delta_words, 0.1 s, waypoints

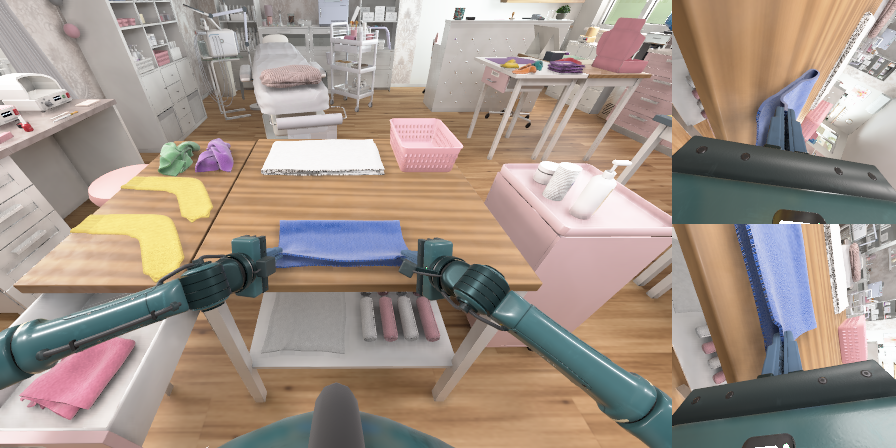R 162 450 421, -29 51 81, -1 -85 53, 3. L -136 444 422, 31 50 81, -2 -85 53, 3. Base. Head 0 40. Camera 1279, 0 64 77, 100 0 0

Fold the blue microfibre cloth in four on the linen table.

R right 1 up 1 tipright 1 close 3 L away 1 tipaway 0 close 2 B500500500 E498500
